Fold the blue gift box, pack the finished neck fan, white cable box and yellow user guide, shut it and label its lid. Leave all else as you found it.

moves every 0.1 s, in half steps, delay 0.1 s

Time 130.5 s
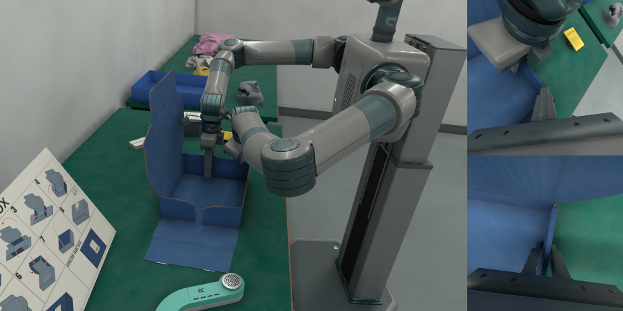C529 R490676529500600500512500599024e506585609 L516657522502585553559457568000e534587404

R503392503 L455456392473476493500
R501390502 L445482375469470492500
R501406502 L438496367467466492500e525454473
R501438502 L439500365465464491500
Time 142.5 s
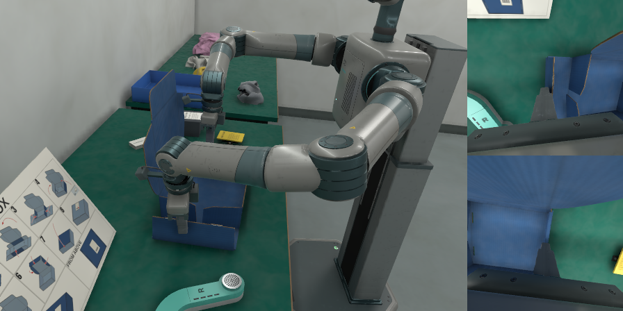C529 R490659528500600500513500599000e505576610 L478666439503597523496477597000e551580388

L501566502494500500500
L500572492492498500500
L501566494492498500500
L502552500492500500500
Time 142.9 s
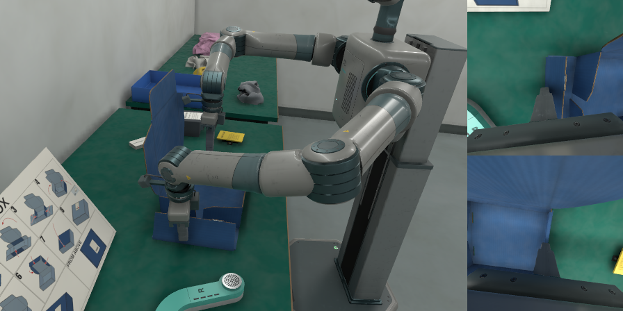C529 R490659528500600500513500599000e505576610 L478675438503598520496481598000e549584390

L504534509
L506520518498502501500
L507502522502502500500
L506484526506502500500
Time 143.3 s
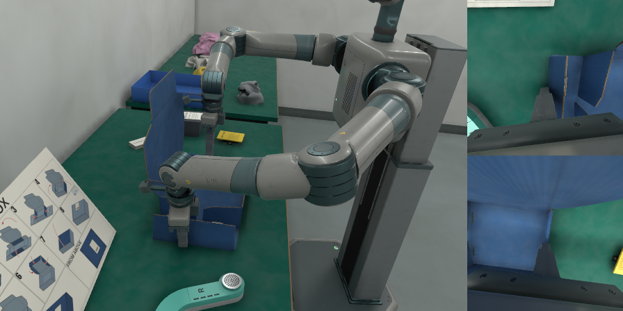C529 R490659528500600500513500599000e505576610 L478678438502599517496483599000e549585390

L508462533519504499500
L508440541532506498500e513490489
L509428554544506497500
L508430560549508496500
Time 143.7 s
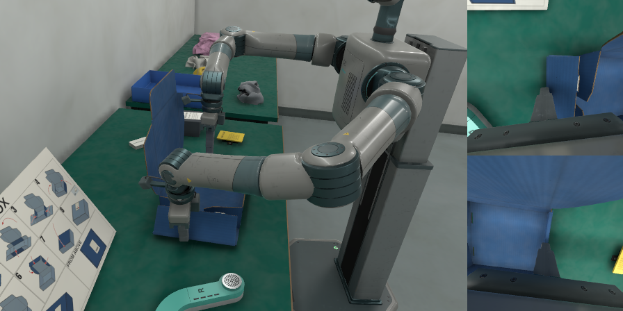C529 R490659528500600501513499599000e505575610 L478671441503596527498473596000e551583389

L508450551540506498500
L505474538525504498540
L504492526513502499540
L502504523506502500540
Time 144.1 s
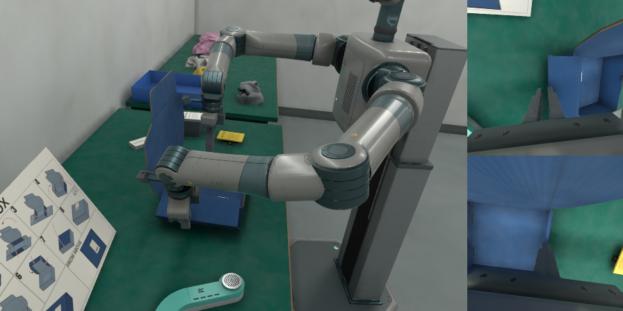C529 R490659528500600500513500599000e505576610 L479663445505590543500457590039e553584387

L500514518502500499540
L497518514498500500540
L494518509496498501520
hold
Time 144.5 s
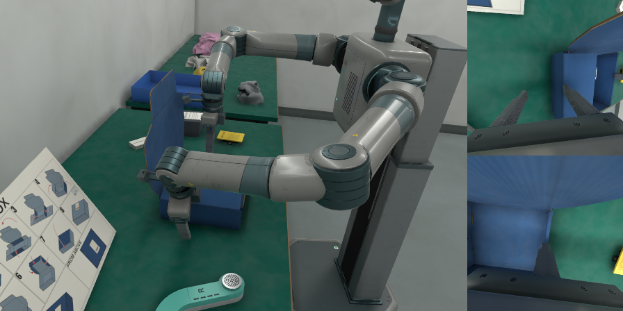C529 R490659528500600500513500599000e505576610 L480663447507589546502454589100e553585388

L493514502494496500500
hold
hold
L495512503
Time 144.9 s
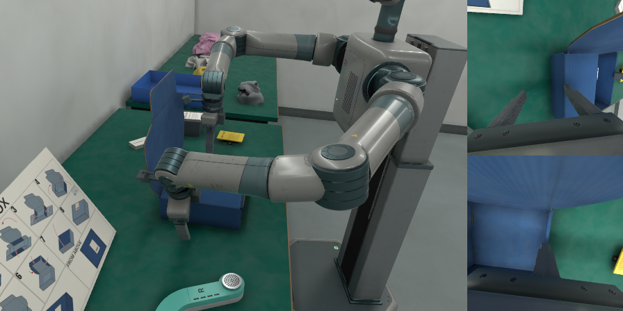C529 R490659528500600500513500599000e505576610 L480663447507588546502454589100e553585388

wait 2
L497502512499502504500
L498492524504510507496
L501484546508512508500
L506482565506512508482
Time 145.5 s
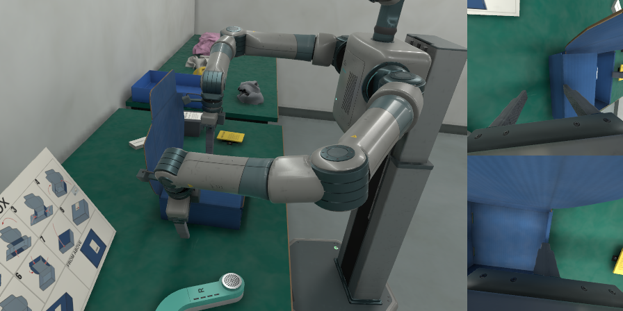C529 R490659528500600500513500599000e505576610 L479663449507587548507452587096e553585388

L512484583505508505500
L515496590501506502487e475500518
L514506586493504502500
L511524579483502502500
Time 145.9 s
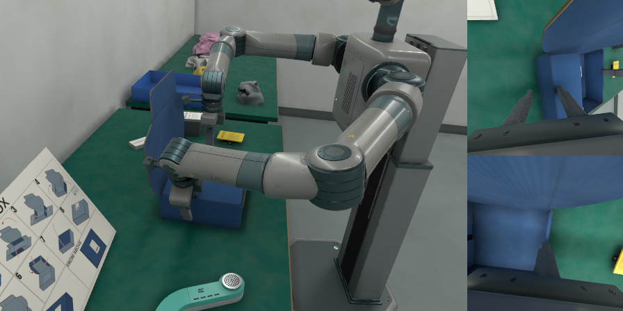C529 R490659528500600500513500599000e505575610 L481661461506587549511450586065e550585389

L509530556472502503500
R501516502 L504534532464500503489
R501496502 L502540509458500504500
R504474499500498502500 L501542496455500505489
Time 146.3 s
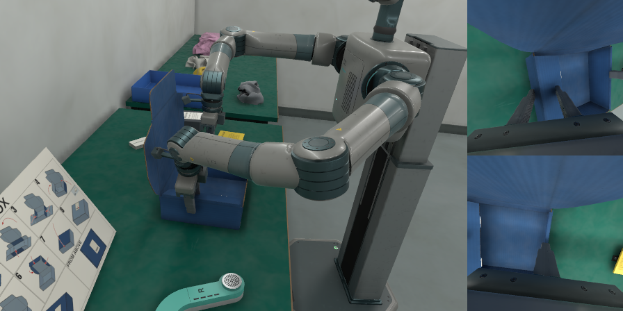C529 R490659528500600500513500599000e505575610 L482665468505594534512465593054e544583394

R512450478493492504500 L500548490453500507500
R522432454485486509500 L502548492455500507493e449490549
R530442427479478511500 L502548492457500506495e451492550
R539466411474472514500 L501544494464500505500
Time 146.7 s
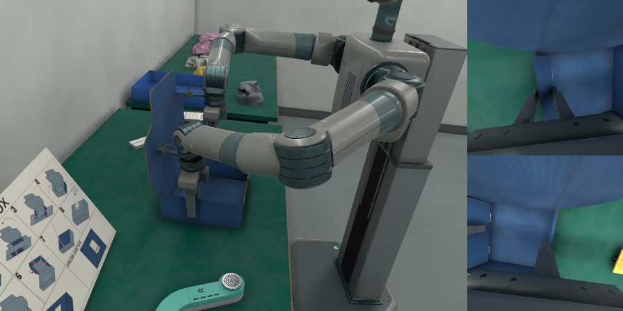C529 R492651523497600495507506600000e505571610 L482673467501599511513489599038e537581400

R542486399469468515500 L500532492474500504500
R543498395469468515500 L499524489485500502491
R543498393469468515500 L499514485
R545498392469468515500 L499506485496500499490
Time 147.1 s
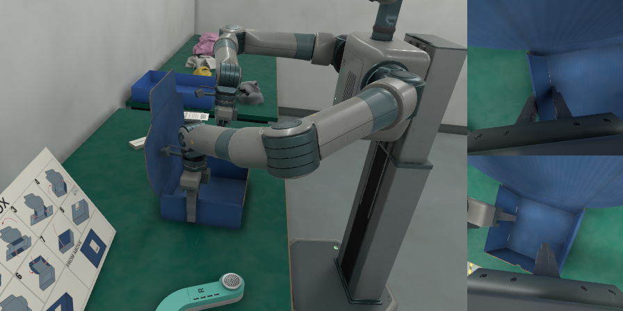C529 R498649507491597478490521597000e505574606 L481677466500600501513499599031e534581404

R545498394467468517500 L499502485498500500490
R547498392467468517500e499534465 L500498490498500500490
R545496387467468517500e500540459 L501496494500500500490
R543498377469468515500e500538442 L500496498500500500491
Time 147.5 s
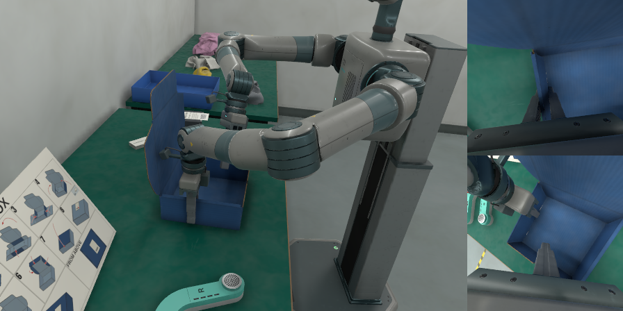C529 R505649490488591461471534589000e504579600 L481677464500600500513500599016e534582403

R533500360474474512500
R518508352479480509500 L502498500
R507528366
R500548393493494504500
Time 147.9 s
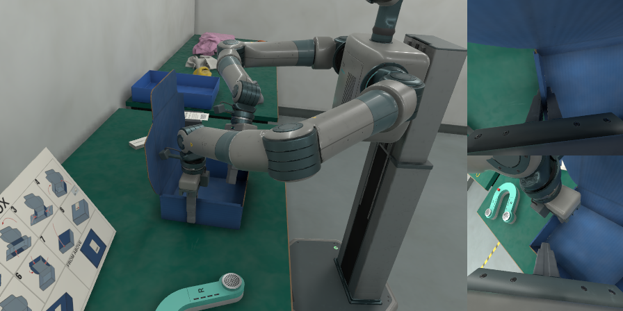C529 R508651468489586449458542580000e505585586 L481677463500600500513500599009e534582403

R498556435
R499554471
R499548496 L501502504
R503544505 L501506504
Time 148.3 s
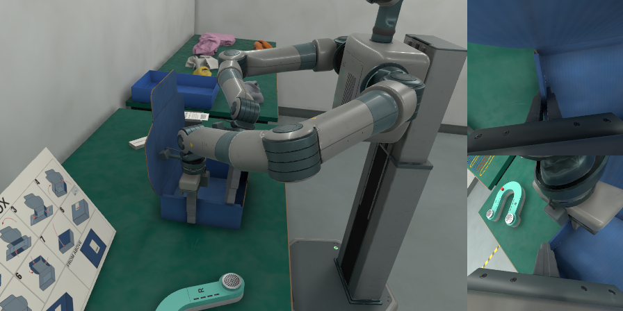C529 R508657460489584447457544579000e506590579 L481677463500600500513500599009e534582403

R502546507
L501506502
hold
hold
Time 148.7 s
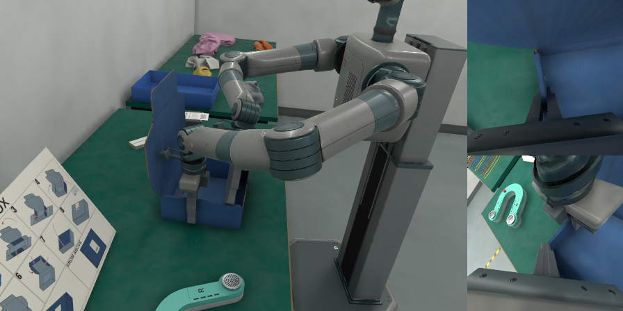C529 R508658460488583445457545578000e507592580 L481678463500600500513500599010e534582403

hold
hold
hold
hold
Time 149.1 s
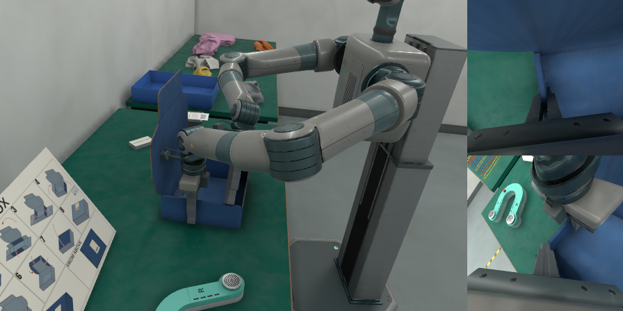C529 R508658460488583445457546578000e507593580 L481678463500600500513500599009e534583403

R502534507 L501500502500500500515
R505512514 L501498502
R506482526 L500490502
R508440549 L500468500e500478498
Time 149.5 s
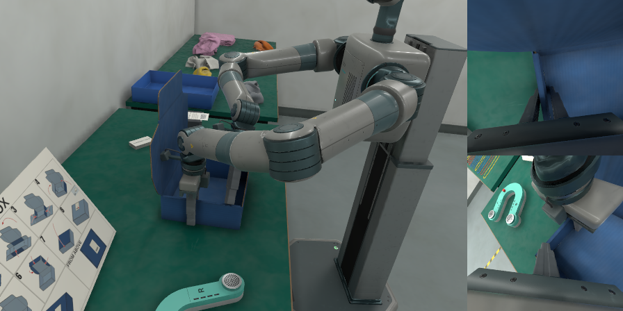C529 R508659461489584446457545579000e506592581 L481678464500600500513500599024e534583403

R506400574506502500540 L501438502e501462496
R501396612504502501540 L505398503
R493426645504504501540 L506372501500500502540
R481460666506506501540 L506366483498498500540
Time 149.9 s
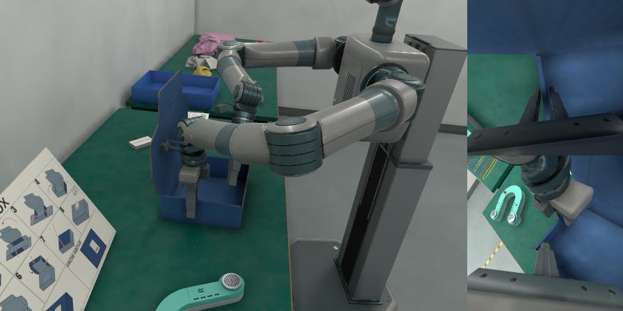C529 R508645475488585448458543580000e504582594 L481666464500600500513500599036e535575402

R473480677506508501540 L508380459498494500540
R466492679507508504540 L515424421500488498513e551464453
R461498680507510504540 L522468386500482500500
R457502679509512504540 L526506362500476500500
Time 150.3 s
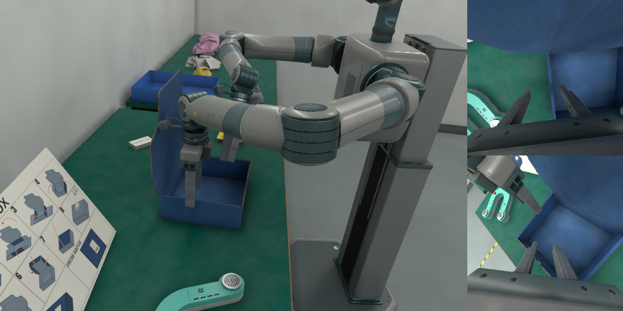C529 R503643502484586451461540583062e507578618 L483651454500600500508500600077e543569395

R453506680509514504540 L527524352500472500500
R447508679509516504538e558486648 L527532350500470500500
R441508677509518506500e564484640 L528534348498470500500
R434510675509520506500 L529534349498470500500
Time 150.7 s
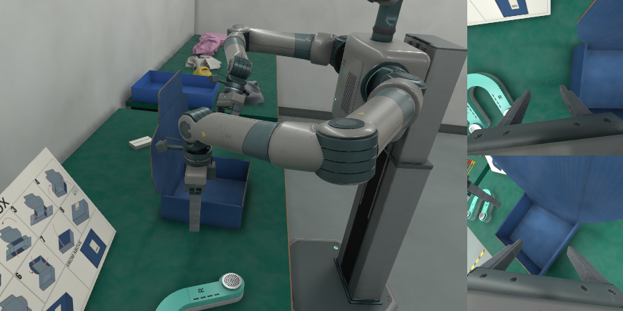C529 R495644529478587456466535587118e515576642 L486656431500600501493499600077e557572384

R428510672510524509500 L530532347498470500500
R419512667510528509500 L530528347498470500500
R412514664512532509500 L529524351498472500500e562510468
R403516659514536510500 L524526372498478500500e547506479
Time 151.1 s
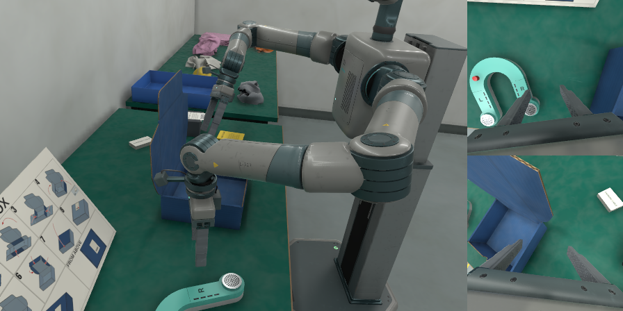C529 R483646554469588464477530593118e526576660 L491661407500600500477500597077e569574378

R392518652514540510500 L520530402500484500500
R378518643516548510500e516494520 L513524441500490502500
R368520634518554511500e495500495 L508514469e509510498
R354522614520562509500e466502461 Le498502501
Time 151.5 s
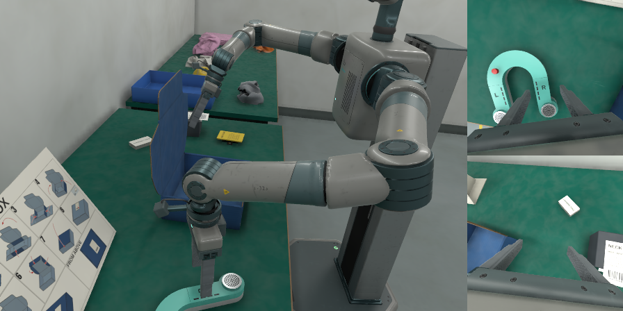C529 R464649577458588480499521598118e531575665 L493665395500600501470499595077e574575376

R345524593522568510500
R338528565524576510500
R337532536527580509500
R353534503525578508500
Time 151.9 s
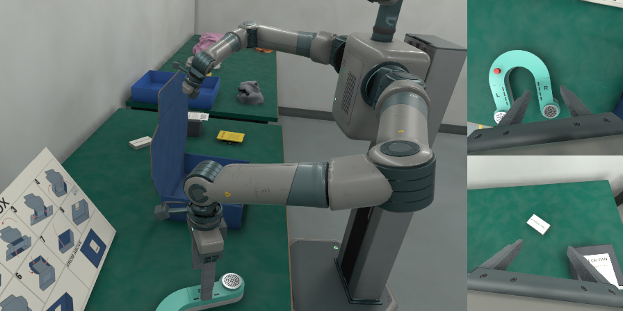C529 R440654589453588508534510593118e521577652 L493665394500600500470500595077e574575375

R371536478523572506500
R398542462521562507500
R428554459517546506500
R455556466511532505500
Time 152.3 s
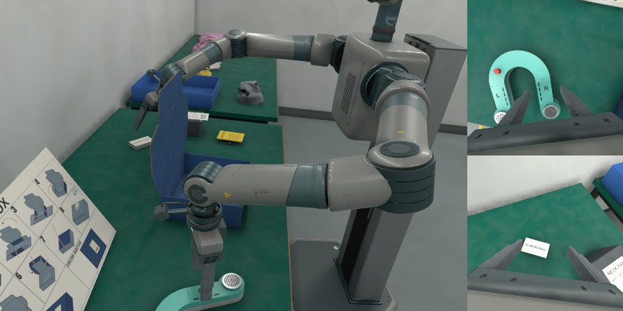C529 R421660586459585534565501576118e508583622 L493665394500600500470500595077e574575375

R479542476
R491522487503508503500
hold
hold
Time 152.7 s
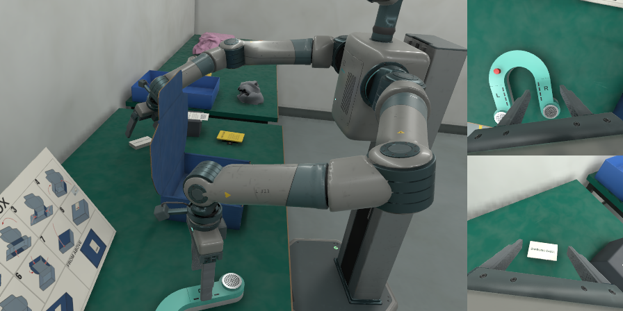C529 R418666583461583539570500571118e506587612 L493665394500600500470500595077e574575375

L501498502
hold
hold
hold
L501496502
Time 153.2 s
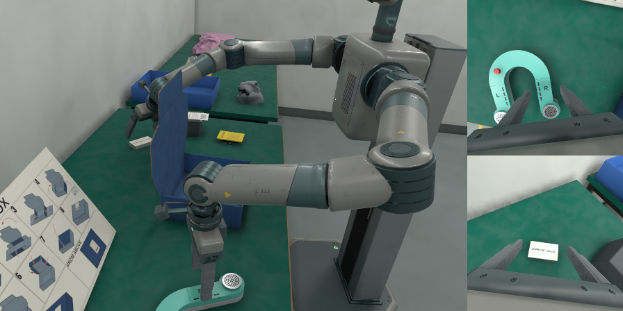C529 R418666583460583539570500571118e506587612 L493665394500600500470500595077e574575375

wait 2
L501514502
L501532502
L504554501
L502562500
L502560500
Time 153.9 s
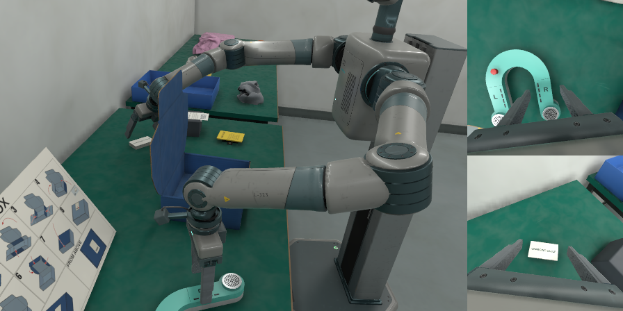C529 R418666583460583539570500571118e506587612 L493670394500600500470500595077e573577376

L501548502
L501530502
hold
hold
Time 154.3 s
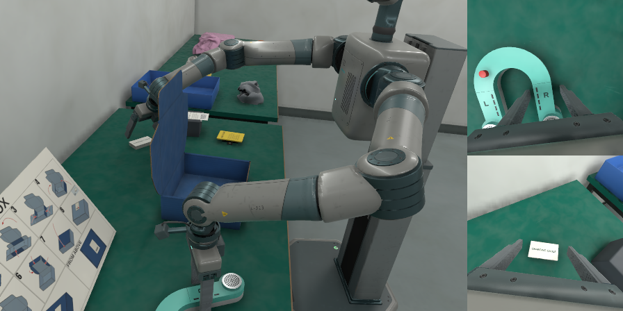C529 R418666583460583539570500571118e506587612 L493678394500600500470500595077e571580377

hold
hold
L501498502500500500460
hold
hold
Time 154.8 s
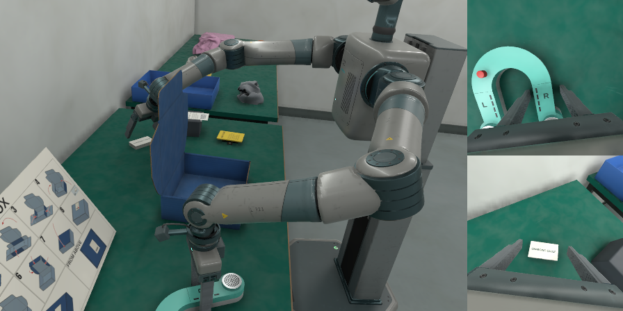C529 R418666583460583539570500571118e506587612 L493678394500600500470500595056e571580377

hold
hold
L501498502500500500492
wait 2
L501468502
L502436507500502500500e500476498
L505404528498518500500
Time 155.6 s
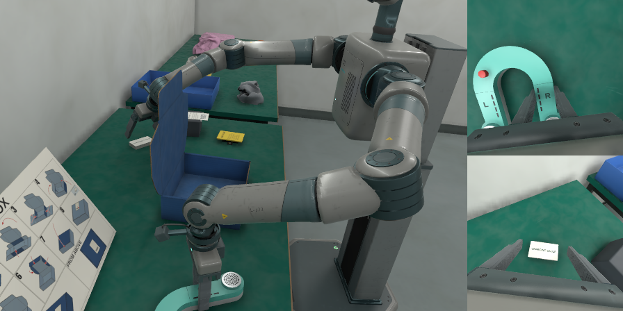C529 R418666583460583539570500571118e506587612 L493677394500600501470499595044e572579376

L513388555498536500500
L522400592496560501500
R503498503 L528420618498576501500
L536442637498586500500
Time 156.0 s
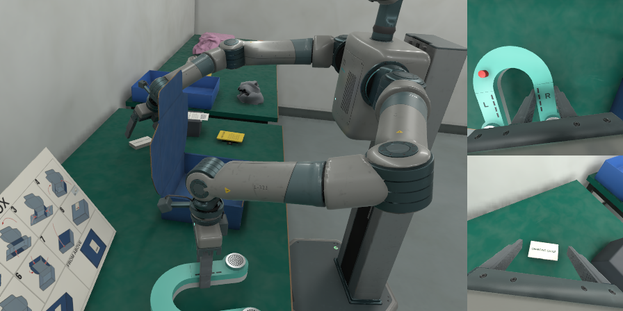C529 R418666583460583539570500571118e506587612 L494662403499600500490500599044e574574376

L539452648498590500500e468482515
L542456653498590500500e456480520
L547460658498592500500e444476527
L548462662500592500500
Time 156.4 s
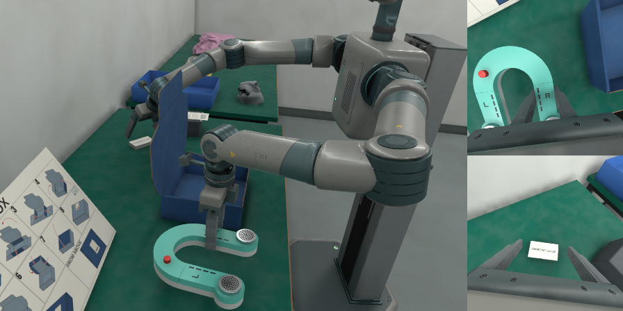C529 R418666583460583539570500571118e506587612 L500655425498600499537501593044e569571378

L549466667500592498500
L547470668500590498500
L544474670500590498500
L538480670500592500500e385484583
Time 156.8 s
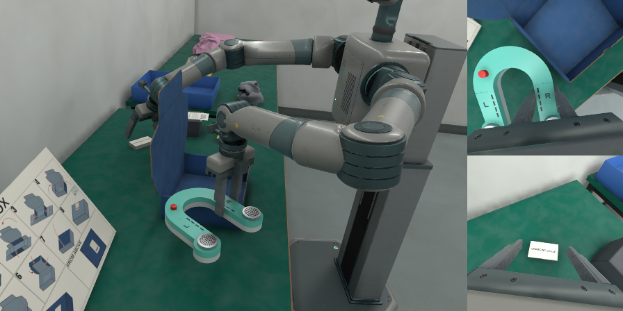C529 R418666583460583539570500571118e506587612 L507650450499600500576501565044e556569385

L532484671500592500500e380480594
L520490668500592500500
L506498660500588498500
L491510634500576498500
